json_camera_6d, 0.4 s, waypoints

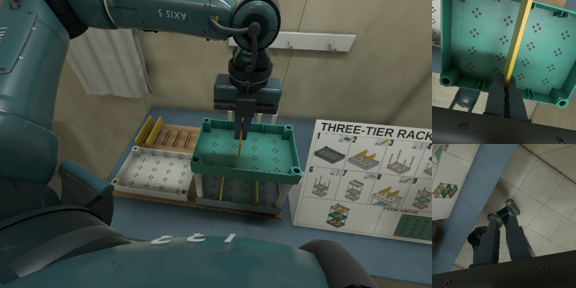R 390 167 253, 0 68 74, 58 60 -55, 14. L 54 -24 408, 0 68 73, 99 11 -10, 3. Base. Head 29 47. Camera 552, 0 -68 -73
{"right": {"position": [0.390, 0.167, 0.253], "rotation": [0.813, -0.429, 0.394, 0.582, 0.599, -0.549], "gripper": 0.014}, "left": {"position": [0.054, -0.024, 0.408], "rotation": [0.143, -0.722, 0.677, 0.990, 0.107, -0.096], "gripper": 0.003}, "base": [0.000, 0.000, 0.000], "head": [0.500, 0.819]}

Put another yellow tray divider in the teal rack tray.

{"right": {"position": [0.390, 0.167, 0.253], "rotation": [0.813, -0.429, 0.394, 0.583, 0.599, -0.549], "gripper": 0.014}, "left": {"position": [0.067, -0.011, 0.408], "rotation": [0.143, -0.721, 0.678, 0.990, 0.102, -0.100], "gripper": 0.000}, "base": [0.000, 0.000, 0.000], "head": [0.498, 0.819]}
